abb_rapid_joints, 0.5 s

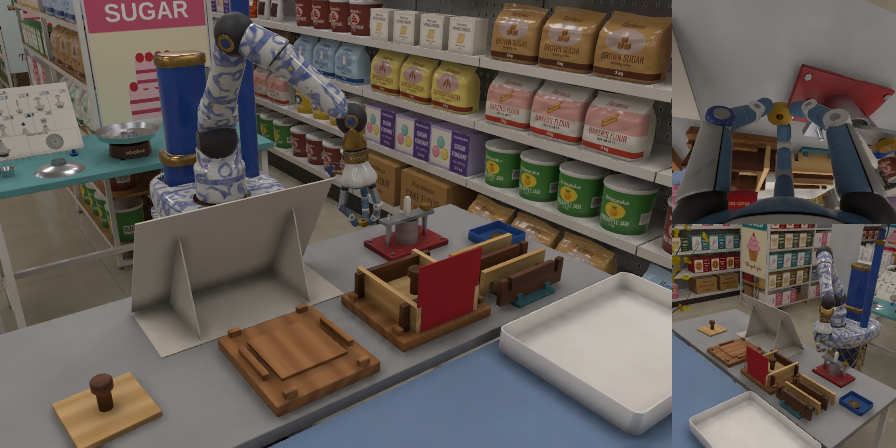R joints 11 28 48 115 -31 42 -20, 447 209 98, 11 7 -99, 26 96 10, 22, tips 0 -23 147, 13 8 146, -17 10 146. Torso joints 508. Base. Camera 1561 -616 700, -76 51 -41, 56 83 -1
MoveAbsJ [11.0,27.8,47.6,114.8,-31.0,41.6,-20.4], vmax, fine, tool0;
g_MoveTo 22.5;
Set_thumb [0.0,-22.9,146.6];
Set_index [12.5,7.8,145.9];
Set_middle [-17.3,10.2,145.8];
Set_torso [508.0];
Set_base [0.0,0.0,0.0];

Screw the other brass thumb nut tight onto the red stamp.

MoveAbsJ [16.0,35.2,62.4,106.8,-39.6,54.2,-73.3], vmax, fine, tool0;
g_MoveTo 7.5;
Set_thumb [0.0,-13.6,143.1];
Set_index [3.2,0.5,140.5];
Set_middle [-7.5,3.5,140.9];
